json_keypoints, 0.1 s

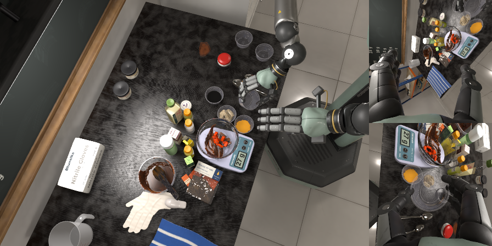R 443 -179 177, 65 10 -75, 67 -55 50, 67, tips 0 -45 145, 23 31 146, 0 40 147, -23 35 146. L 488 8 422, 61 -43 -66, -59 30 -75, 126, tips 0 76 145, 23 -74 147, 0 -74 147, -23 -74 147. Camera 765 155 1238, -4 -32 -95, -91 41 -9
{"right": {"points": [365.1, -191.6, 267.7, 414.1, -155.4, 155.4, 472.5, -203.2, 199.5], "thumb": [0.0, -44.8, 144.8], "index": [23.0, 30.6, 146.1], "middle": [0.0, 40.3, 146.8], "ring": [-23.0, 35.3, 146.2]}, "left": {"points": [414.2, 60.0, 501.4, 444.4, 29.9, 367.5, 530.9, -14.2, 476.7], "thumb": [0.0, 75.9, 144.6], "index": [23.0, -74.1, 146.5], "middle": [0.0, -74.1, 146.5], "ring": [-23.0, -74.1, 146.5]}}

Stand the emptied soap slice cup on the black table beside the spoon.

{"right": {"points": [344.8, -200.2, 251.6, 403.2, -159.5, 148.3, 442.6, -215.1, 174.4], "thumb": [0.0, -36.4, 144.3], "index": [23.0, 31.4, 145.5], "middle": [0.0, 29.9, 145.8], "ring": [-23.0, 30.7, 145.5]}, "left": {"points": [414.0, 59.9, 501.4, 444.2, 29.9, 367.5, 530.7, -14.3, 476.7], "thumb": [0.0, 75.8, 144.9]}}
